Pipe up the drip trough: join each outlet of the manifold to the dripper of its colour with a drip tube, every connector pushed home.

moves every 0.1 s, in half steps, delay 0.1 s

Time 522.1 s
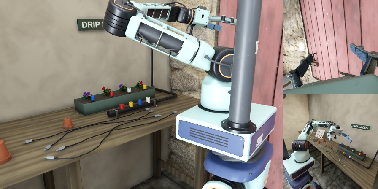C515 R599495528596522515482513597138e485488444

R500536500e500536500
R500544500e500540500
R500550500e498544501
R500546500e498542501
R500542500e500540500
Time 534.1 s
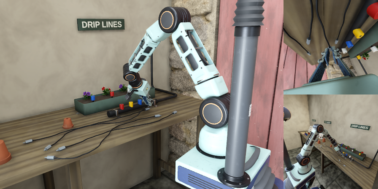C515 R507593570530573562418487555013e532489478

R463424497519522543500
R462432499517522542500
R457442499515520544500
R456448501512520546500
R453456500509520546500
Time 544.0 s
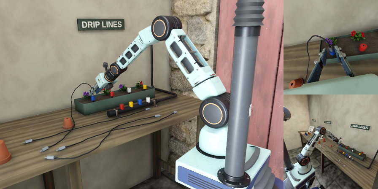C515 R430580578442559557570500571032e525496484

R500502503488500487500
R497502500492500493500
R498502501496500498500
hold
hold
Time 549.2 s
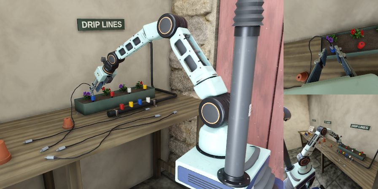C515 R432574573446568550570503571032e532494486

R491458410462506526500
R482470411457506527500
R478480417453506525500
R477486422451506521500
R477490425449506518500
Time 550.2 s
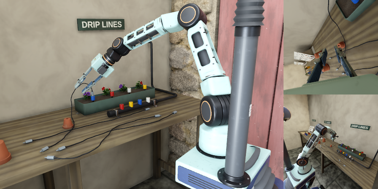C515 R425563530426568502565571527032e550489489

R477512432448506494500e479520523
R478516437450506490500
R478522437450504487500
R478526437452504483500
R479534438453506477500
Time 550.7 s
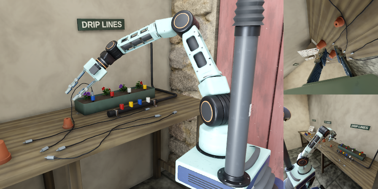C515 R419566512431567473571569488032e544495495

R479540438455506473500
R479546441459506471500
R476554441460506470500
R476562441463506467500
R476568441465504463500
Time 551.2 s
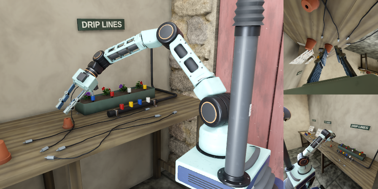C515 R413578495446566449584537460032e528506499

R477570445472504466500
R477570452479504471500
R480556460486504478500
R485538474
R494520485499500498500
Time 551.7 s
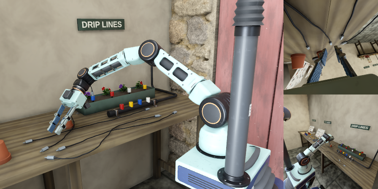C515 R407596481463566434588501452032e511522499

R498508494
hold
hold
hold
hold
R495506494
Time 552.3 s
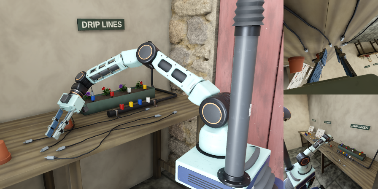C515 R406599479464566434588500452032e509524499

R490514487
R486522478
R485526474
R485526474
R487522480
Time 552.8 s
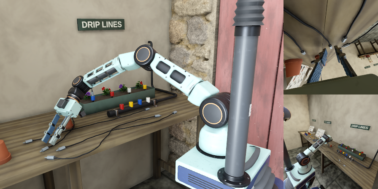C515 R403604474464566434588500452032e507526497

R490516483
R493512488
R495506494
R499502498
hold
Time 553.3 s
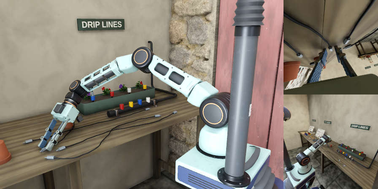C515 R401607471464565434588500452032e504528496

R500500500500502500468
hold
hold
hold
hold
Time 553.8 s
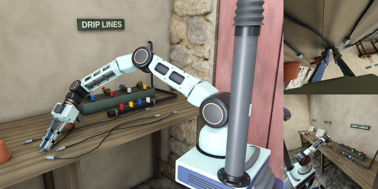C515 R401607471463565434587500451014e504528496

hold
hold
hold
hold
hold
R502488503
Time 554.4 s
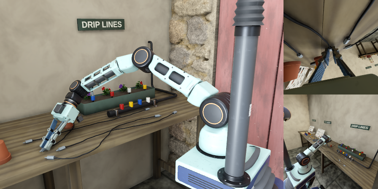C515 R401607471463566434587500451013e504528496

R506472508501500502500
R516450518505500506500
R527434530510500513500e553444511
R543424548517500522500
R560424560523500528500
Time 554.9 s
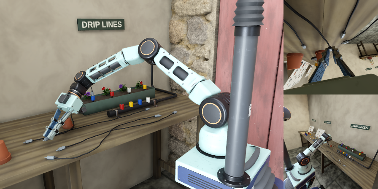C515 R405595476458566438587509451013e511520497

R568434569529500529500
R572446571532500526500
R572458571533500525500
R574466572538500524500
R574474572541500522500
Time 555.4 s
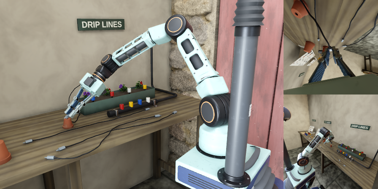C515 R424580495439568459579546459013e538498496

R572478571543500518500
R571482572545498514500
R570486570547498510500
R570490570548500504500
R568492569548500501500e543474453
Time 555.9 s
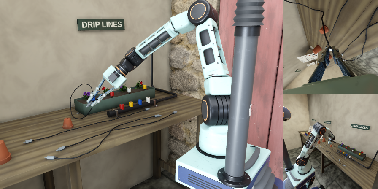C515 R444575515429570489570569484013e559486486

R567494570549498496500e535478457
R568496572548498491500
R571496572548498487500
R569498573545498484500
R570502575543498481500
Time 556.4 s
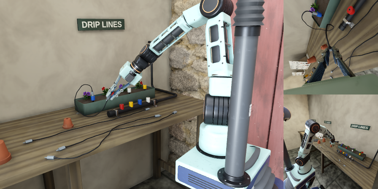C515 R463574535434572520575564517013e568480474

R572504576542498476500
R574504580539498471500
R572506581535498469500
R573508585531498467500
R574512590528498467500
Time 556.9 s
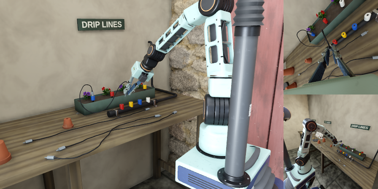C515 R483575557450574545586534539013e566478467

R570520595525498467500
R561528596521498467500
R536532588514500475500
R516534578509500481500
R502528553504502489500
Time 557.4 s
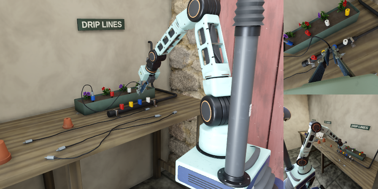C515 R497581582469576558590502544013e557481476

R495518531
R495510514
hold
hold
hold
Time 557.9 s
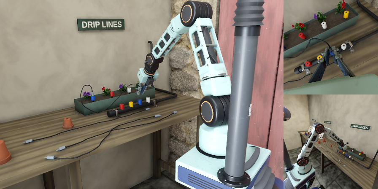C515 R497584588472576559590499544013e552485482

hold
hold
R497510500
R497518500
R499520498
R499514498
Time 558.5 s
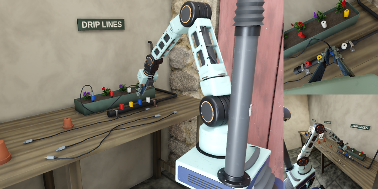C515 R496586588472576559590499544013e551485483

R500514500
R500516500
R500518500
R500520497
R500528497
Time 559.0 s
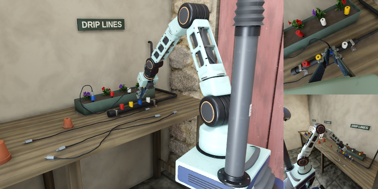C515 R496589588472575560590499544013e550486484

R499528496496498498500
R502532493493500498500
R501538492
R501538492492500496500
R501534492
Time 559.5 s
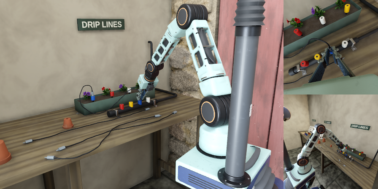C515 R497592588471574561590499543013e548487485

R501534494
R499534496
R499534498
R499532498
R499524498
R499514498495500496500
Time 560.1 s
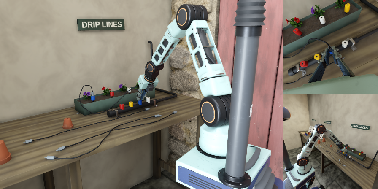C515 R497593588472575560590499544013e548487485

R499506498497500500500
R499498498
R499492498
R499490498
R499488498
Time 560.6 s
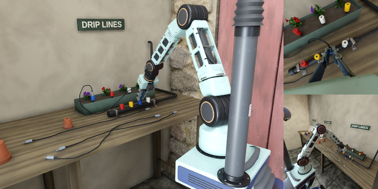C515 R497593588472576559590499544013e549487485

hold
hold
R499488498503500500519
hold
hold
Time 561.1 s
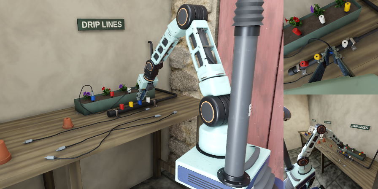C515 R497592588472576559590499543016e549487485

hold
hold
hold
R500496497
R503486488
R500470473500500503500
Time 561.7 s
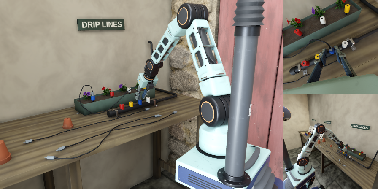C515 R497591588472576559590499544032e549486484

R493456453498500504500
R474450437496504511500
R444452424489508523500
R426462423483510530500
R418472426478510534500
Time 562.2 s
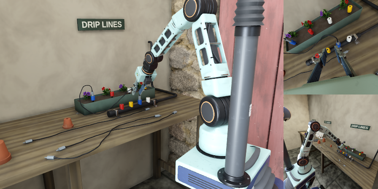C515 R490579573466575557591510541033e554480472

R412480428475512536500
R414486434472512536500
R415490439468512534500
R420492442465510533500e513508528
R420496442463510530500e512512536
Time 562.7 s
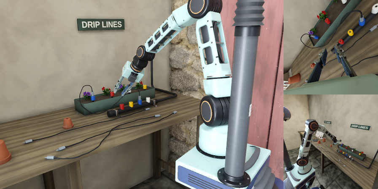C515 R468574554448573544585547523033e556479469

R422496446460512527500
R422498446459510525500
R425502446457510522500
R426504448454510519500
R423506447454510515500
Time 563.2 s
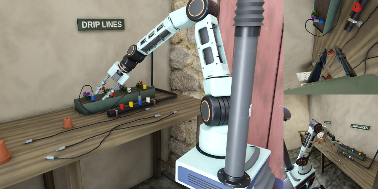C515 R447573538434572522572569491033e556482478

R426506448454510512500
R426508448454508509500
R425512449452508506500
R425516449451508501500
R422520446452508496500
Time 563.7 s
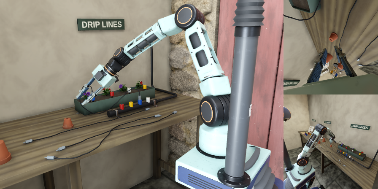C515 R426575524428569496563563454032e546490488

R422524446454508495500
R420530445454508492500
R418536444456508488500
R417544442459508485500
R417552442461508484500
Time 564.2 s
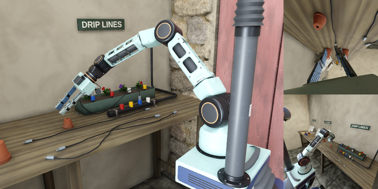C515 R404583508432568470562531428033e526504495

R425556449466506485500
R439554458475506486500
R455544469484504492500
R471532481493502498500
R486518491
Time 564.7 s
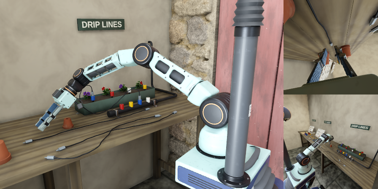C515 R386597495440566455561500421032e505525494

hold
hold
hold
hold
hold
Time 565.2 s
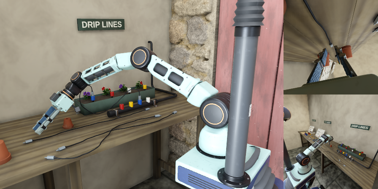C515 R384599494440566454560500420033e503527494

R495506496
R488514491
R482522483
R479524481
R480522483
R482520486
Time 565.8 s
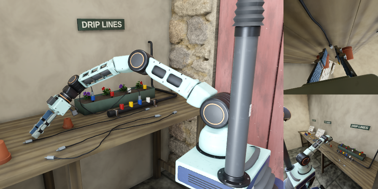C515 R380603491440566454560500420033e500531493

R486516491
R488514491
R494506495
hold
hold
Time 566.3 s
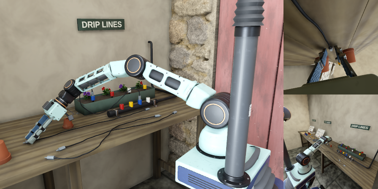C515 R377607488440566454560500420033e497535491

R500500500500500500468
hold
hold
hold
hold
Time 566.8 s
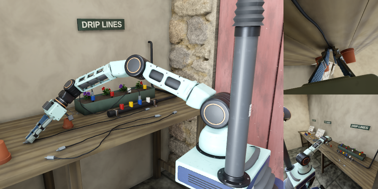C515 R377607488440566454560500420014e497535491

hold
hold
hold
hold
hold
R502488503
